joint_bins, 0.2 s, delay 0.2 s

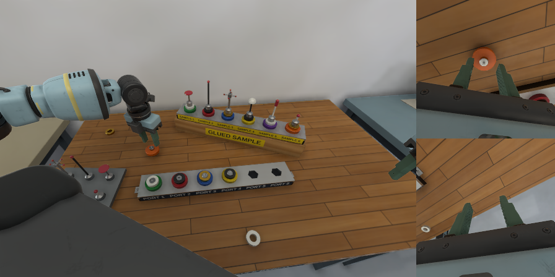R joints 118 47 -93 86 -85 93 -154, 552 -312 178, 0 -1 -100, 21 -98 1, 51. L joints 107 67 -96 99 87 -80 33, 477 409 66, 1 -1 -100, 1 -100 1, 42. Torso joints 452. Base. Head 24 45. Camera 161 33 520, 65 29 -71, 41 -91 0

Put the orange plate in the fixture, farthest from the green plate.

128 128 128 128 128 128 128 118 122 128 127 127 125 134 128 98 128 128 128 128 128 128
